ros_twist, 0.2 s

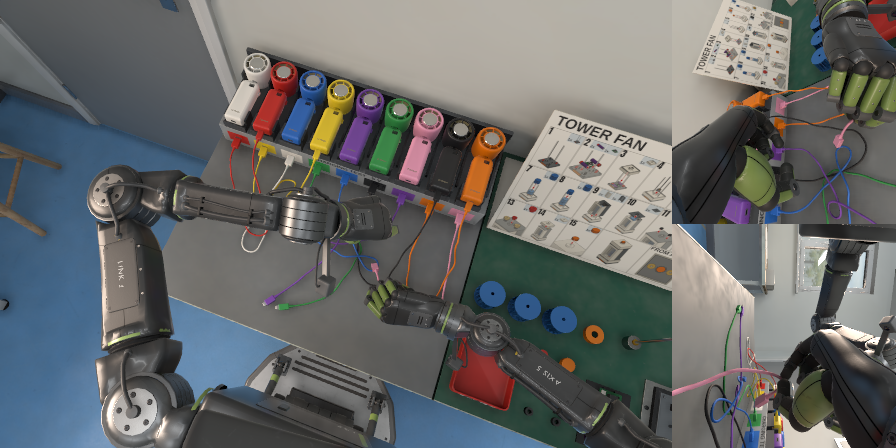R 357 -24 98, 55 68 -49, -59 73 34, 0, tips 18 39 106, 19 53 107, 7 44 64, -10 42 57, -22 41 52. L 425 26 159, 17 6 -98, -46 89 -2, 10, tips 17 -29 106, 17 -65 108, 6 -43 74, -10 -40 66, -21 -39 60. Base. Camera 176 1 951, 30 10 -95, 35 -94 1

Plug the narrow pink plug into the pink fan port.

right_twist: {linear: {x: 0.000, y: 0.000, z: 0.000}, angular: {x: 0.00, y: 0.00, z: 0.00}}
right_gripper: {position: 0.000}
right_thumb: {thumb_x: 0.000, thumb_y: 0.000, thumb_z: 0.000}
right_index: {index_x: 0.000, index_y: 0.000, index_z: 0.000}
right_middle: {middle_x: 0.000, middle_y: 0.000, middle_z: 0.000}
right_ring: {ring_x: 0.000, ring_y: 0.000, ring_z: 0.000}
right_little: {little_x: 0.000, little_y: 0.000, little_z: 0.000}
left_twist: {linear: {x: -0.012, y: -0.017, z: -0.051}, angular: {x: -0.01, y: 0.05, z: 0.00}}
left_gripper: {position: 0.010}
left_thumb: {thumb_x: 0.000, thumb_y: 0.000, thumb_z: 0.000}
left_index: {index_x: 0.000, index_y: 0.000, index_z: 0.000}
left_middle: {middle_x: 0.000, middle_y: 0.000, middle_z: 0.000}
left_ring: {ring_x: 0.000, ring_y: 0.000, ring_z: 0.000}
left_little: {little_x: 0.000, little_y: 0.000, little_z: 0.000}
cmd_vel: {linear: {x: 0.000, y: 0.000}, angular: {z: 0.00}}
